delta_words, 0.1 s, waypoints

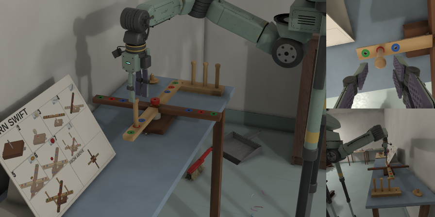R -88 709 1556, 0 100 0, 53 0 85, 44. Base. Camera 898, 0 44 90, 100 1 0

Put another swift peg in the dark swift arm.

R right 46 up 50 away 45 ccw 5 tipright 1 B500500500
